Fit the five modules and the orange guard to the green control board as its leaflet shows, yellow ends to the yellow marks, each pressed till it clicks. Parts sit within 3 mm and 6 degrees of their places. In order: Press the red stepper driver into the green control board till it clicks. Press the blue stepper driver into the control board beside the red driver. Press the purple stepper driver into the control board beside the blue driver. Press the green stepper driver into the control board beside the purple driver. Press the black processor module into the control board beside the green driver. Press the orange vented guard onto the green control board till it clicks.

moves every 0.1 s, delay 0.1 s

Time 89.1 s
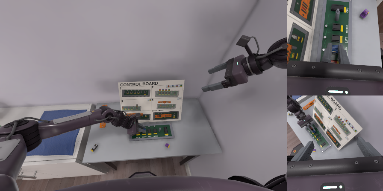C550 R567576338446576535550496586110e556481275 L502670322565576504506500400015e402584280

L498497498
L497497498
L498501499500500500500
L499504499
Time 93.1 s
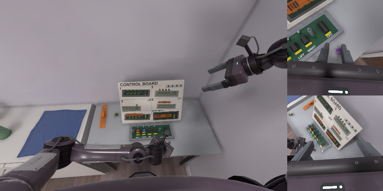C550 R567576338446576535550496586110e555481275 L536668302538577551580500440029e427606273

L505501496
L500500498501499500500
hold
hold
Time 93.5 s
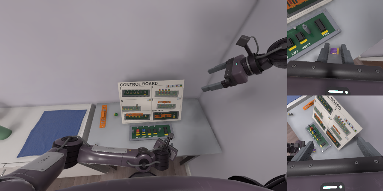C550 R567576338446576535550496586110e555481275 L538668301535577553583500444029e430606274

L500508499
L499516500
L499517500
L499514499500500500471
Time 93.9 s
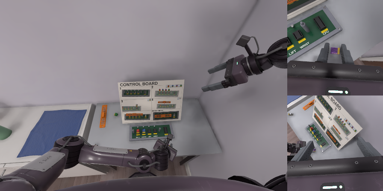C550 R567576338446576535550496586110e556481275 L538673302535577553583500444029e431606274

L499508499
hold
hold
hold
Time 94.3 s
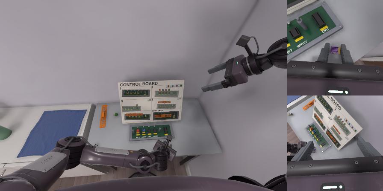C550 R567576338446576535550496586110e556481275 L538676302535577553583500444015e432606274

hold
L499498499
L499488499
L498478500500501500500
L492473506500507500500
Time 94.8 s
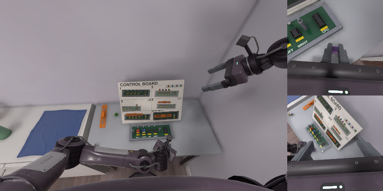C550 R567576338446576535550496586110e556481275 L538674302535577553583500444015e432606274

L485473511500515500500
L480481516500521499500
L476490519500524499500
L475493520500525500500
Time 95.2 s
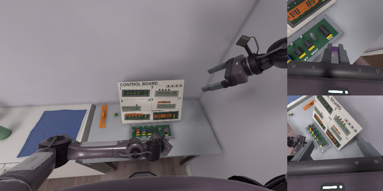C550 R567576338446576535550496586110e555481275 L532663307545577545570500429015e419603273

L475494520499525500500
L474494519499526500500
L474494519500526500500
L475496517500523500500
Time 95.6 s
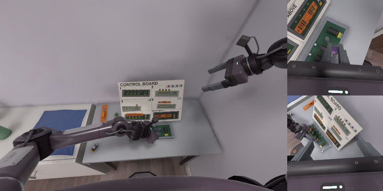C550 R567576338446576535550496586110e556481274 L520660317560577521533500406015e407590278

L478500515499520500500
L485508510500514500500
L493516505500507500500
L497519501
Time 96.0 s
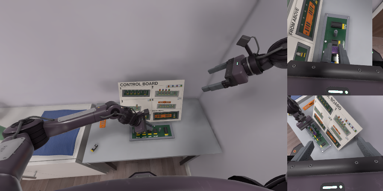C550 R567576337446576535550496586110e556481274 L512662322564577505508500400015e407586281

L499516499
L499509499
L499503499
hold
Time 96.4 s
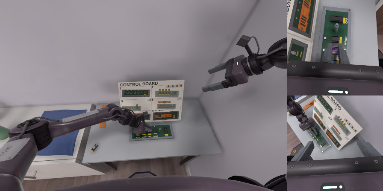C550 R567576337446576535550496586110e556481274 L512668323564577504507500400015e408588281

hold
L500502499501501500500
L501504499
L500505498
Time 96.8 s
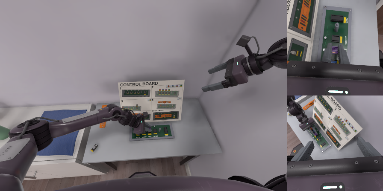C550 R567576337446576535550496586110e556481274 L512669323564577504506500400015e409588281

L500506499
L499504499
hold
hold
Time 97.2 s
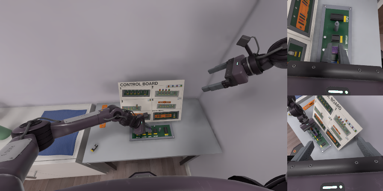C550 R567576338446576535550496586110e556481275 L512670323564577504506501400015e409589282

L499504499
L499506499
L499508499
L500509499
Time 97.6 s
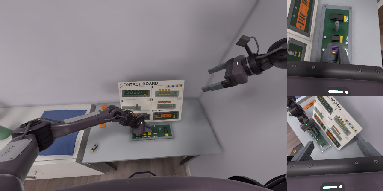C550 R567576338446576535550496586110e556481275 L512671323564576504506501400015e410589282

L500510498
hold
L499505498
L499503498
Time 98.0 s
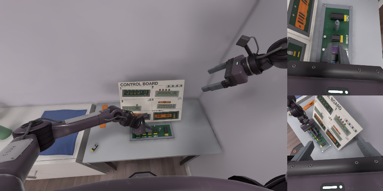C550 R567576338446576535550496586110e556482275 L512672323564576504506501400015e410589282

L499500498
L499498498
hold
hold
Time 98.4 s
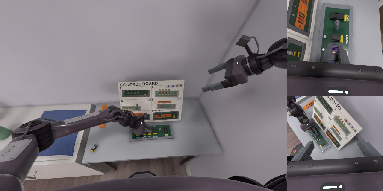C550 R567576337446576535550496586110e556481274 L512672322564577504506501400015e409589281

L500497498500500500510
L500497498500500500508
hold
hold
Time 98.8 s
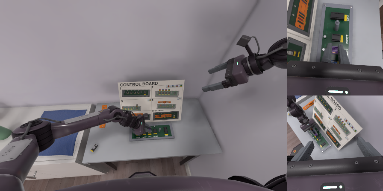C550 R567576337446576535550496586110e556481274 L512671322564577504506501400025e409589281

L498497500
L499489500
L497478500500500500504
L486472500500501500500
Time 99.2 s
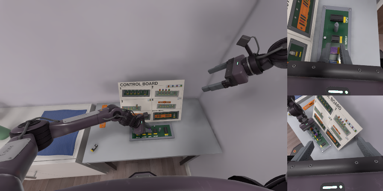C550 R567576337446576535550496586110e556481274 L512668323564577504506501400023e409588281

L472474500499503500500
L458485500499505499500
L448498500500506499500
L443504501500506500500
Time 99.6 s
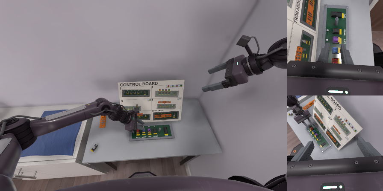C550 R567576337446576535550496586110e556481274 L497659323564577501501500400027e399581279

L443505501500506500500
L444505502500506499500
L445505504500506499500
L448506511500506500500
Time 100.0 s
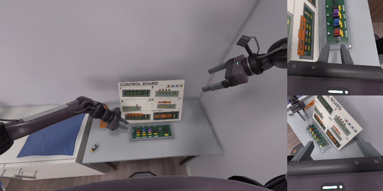C550 R567576337446576535550496586110e556481274 L470662325565576494491501400027e388574272

L452508521499507500500
L465510532499508500500
L477510541500507500500e541493545
L489509543500506500500e553491547
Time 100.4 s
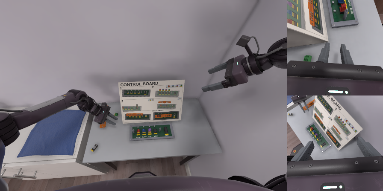C550 R567576338446576535550496586110e557481275 L454666336565575487481500402027e393572279

L496507542500505501500e563496542
L499504533501503501500e556505529
L501501523501502501500e543509515
L501501510500501501500
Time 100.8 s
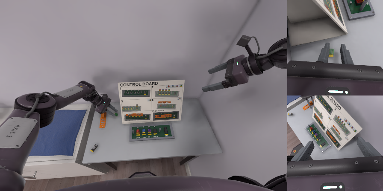C550 R567576337446576535550496586110e556481274 L451669352563576483475500403027e415570294

hold
L500501497501500500500
hold
hold
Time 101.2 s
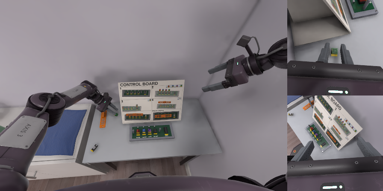C550 R567576337446576535550496586110e556481274 L452669354563576483474500404027e421571297

L500505498
L500513497500499500500e511514498
L501516496e511516497
L500515497500500500473e513518496
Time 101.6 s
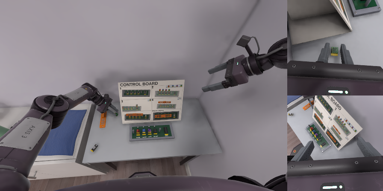C550 R567576337446576535550496586110e556481274 L451673354563576483474500403027e423574296

L499510498
hold
hold
L500498497
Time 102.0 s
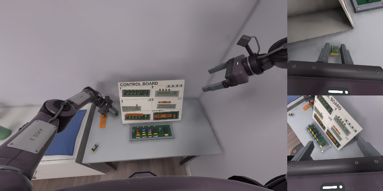C550 R567576337446576535550496586110e556481274 L451677354563576483474500403019e426578295

hold
L500497497
L500488497
L500477497500499500500
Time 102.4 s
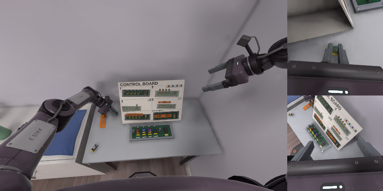C550 R567576337446576535550496586110e556481274 L451676354563576483474500403013e426578295

L501476489500495500500
L504480478500491500500
L506481472500489499500
L507487466500486499500
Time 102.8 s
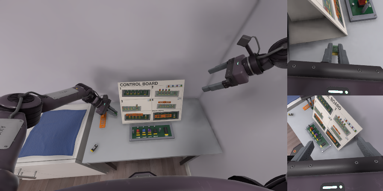C550 R567576337446576535550496586110e556481274 L453667348564576490484500401013e408567292

L509494461500483499500e453505455
L510496457500481500500e459508451
L510496452500478500500
L511496448500476499500
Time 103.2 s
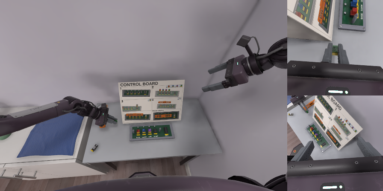C550 R567576337446576535550496586110e556481274 L457665328564576510516500401013e382567266

L513495447500475499500
L516495451501474500500
L522496461501473500500
L528496474500473499500
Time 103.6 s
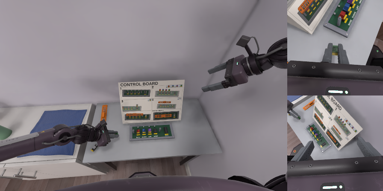C550 R567576338446576535550496586110e556481275 L462663310556576532549501413013e375566251

L536497490500474500500
L543497503500474500500
L548497513500474500500e533543534
L552496519500474501500
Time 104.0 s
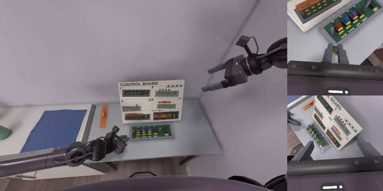C550 R567576338446576535550496586110e556482275 L482662309537576553583499444013e383581257

L552496522501474501500
L552496522501474500500
L552496521501475500500
L549497520500476501500
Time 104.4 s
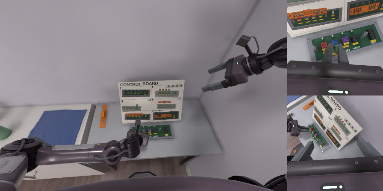C550 R567576338446576535550496586110e556481275 L504660318514576564598499480013e410599271

L541499517500479501500
L531503512500484500500
L518511507501491500500
L508517503501496500500
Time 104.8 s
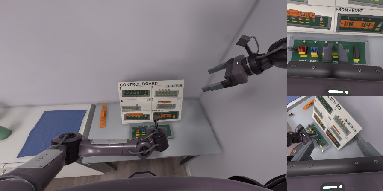C550 R567576338446576535550496586110e555481274 L518661324497576565600500504013e430604276

L502519501
L500516499
L499508499500500500500
hold
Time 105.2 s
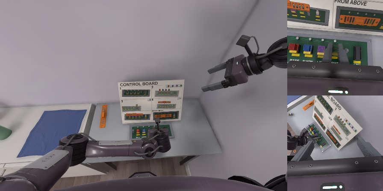C550 R567576338446576535550496586110e555481274 L519669325496576565600500506013e436605276

hold
hold
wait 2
L498500499
hold
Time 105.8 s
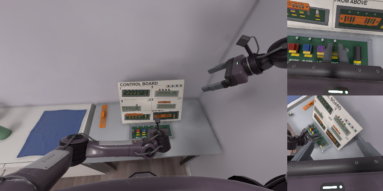C550 R567576338446576535550496586110e556481274 L519669325496576565600500506013e436605275

hold
L499501498
L499504498499500499500
L499506498
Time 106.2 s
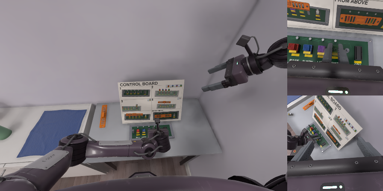C550 R567576338446576535550496586110e555481274 L519670325496576565600500506013e436606275

L498506499
L499503499
hold
hold
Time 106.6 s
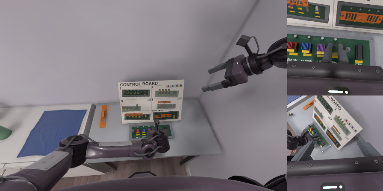C550 R567576338446576535550496586110e555481275 L519672325496576565600499506013e436606275

hold
L498498500
L498497500
L498499500
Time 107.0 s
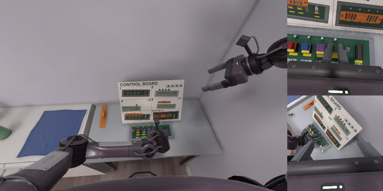C550 R567576338446576535550496586110e555481275 L519671325497576564600499506013e436606274

L499502500
hold
L498502499
L498501499
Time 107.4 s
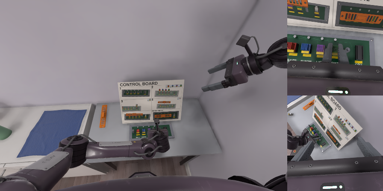C550 R567576338446576535550496586110e555481275 L519672325497576565600499506013e436606275

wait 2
L498502498
L498503497
L498506497
L498508498
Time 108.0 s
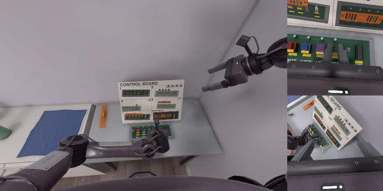C550 R567576338446576535550496586110e555481275 L519672325497576565600499506013e436606275

L498509499
L498509499
L498505499
L498502499
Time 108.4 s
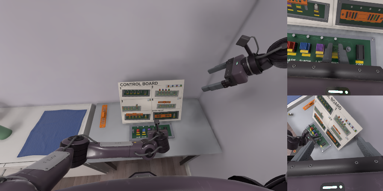C550 R567576338446576535550496586110e556482275 L519673325497576565600499506013e437606275

L498499499
L498497499
L498496499
hold
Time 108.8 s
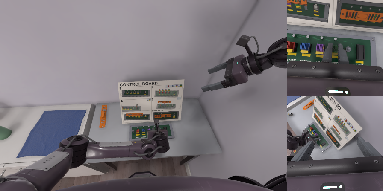C550 R567576338446576535550496586110e555481274 L519673325496577564600500506013e436606274

hold
hold
L498496499501500501510
L498496499501500501508
hold
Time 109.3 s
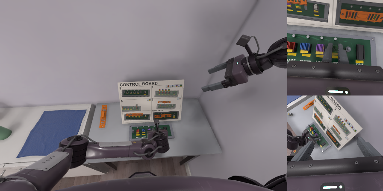C550 R567576337446576535550496586110e555481274 L519673325497576564600500506013e436606274

L498497499500499500500
hold
hold
L500497499
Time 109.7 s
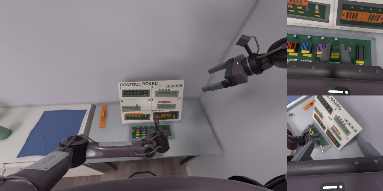C550 R567576338446576535550496586110e555481275 L519673325496576564600500506021e436606274

L500487500
L498477499500501500505
L485472495500503500500
L470474491499505500500
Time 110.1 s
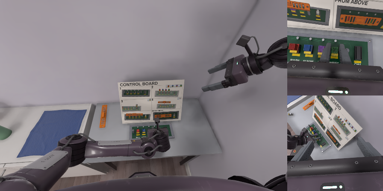C550 R567576338446576535550496586110e555481274 L519667325496576564600500506021e434605275

L457487488498507500500
L448500485498509500500
L445505484498509500500
L445506483498509500500e444484465
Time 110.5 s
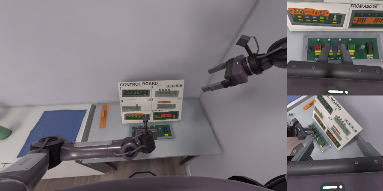C550 R567576338446576535550496586110e556481274 L502661320503578562600500495026e413601271

L445506483498510500500e448479461
L445506483498510501500e452472463
L446506484497510501500e458466468
L446506484497509501500
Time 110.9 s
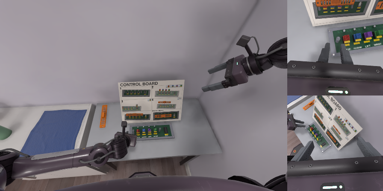C550 R567576338446576535550496586110e556481275 L478664313512580559598500480026e389591256

L445506483498509501500
L446506483498510500500
L446506483497510501500
L446506484498509501500
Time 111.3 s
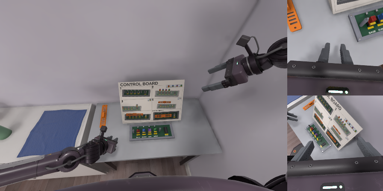C550 R567576338446576535550496586110e556481275 L454666306519582553594500466026e375573242

L450505485498509501500
L456504486498508501500
L467503491499506501500
L480502494499504500500
